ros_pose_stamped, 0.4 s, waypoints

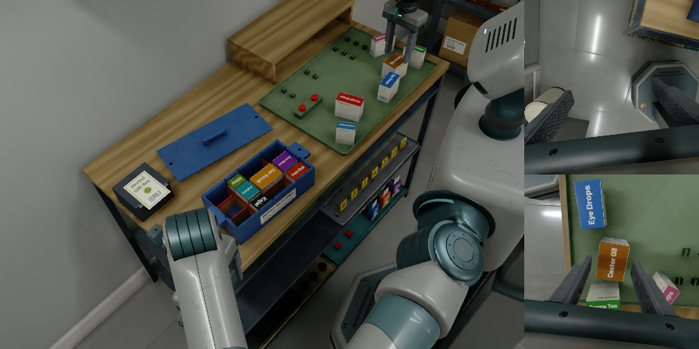R 367 -584 98, -1 2 -100, 93 -36 -1, 65. L 391 448 272, 0 0 -100, 9 -100 0, 128. Base. Camera 116 669 1087, 34 -51 -79, -88 -47 -8
right_pose: {position: {x: 0.3667, y: -0.5845, z: 0.0983}, orientation: {x: -0.826, y: -0.564, z: -0.002, w: 0.008}}
right_gripper: {position: 0.0649}
left_pose: {position: {x: 0.3912, y: 0.4475, z: 0.2722}, orientation: {x: -0.999, y: -0.043, z: 0.000, w: 0.001}}
left_gripper: {position: 0.1280}
base: {forward: 0.0000, left: 0.0000, turn_left: 0.000}

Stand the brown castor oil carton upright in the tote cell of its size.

right_pose: {position: {x: 0.3672, y: -0.5855, z: 0.0969}, orientation: {x: -0.826, y: -0.564, z: -0.001, w: 0.005}}
left_pose: {position: {x: 0.3909, y: 0.4477, z: 0.2721}, orientation: {x: -0.999, y: -0.043, z: 0.000, w: 0.001}}
base: {forward: 0.0001, left: 0.0001, turn_left: 0.001}
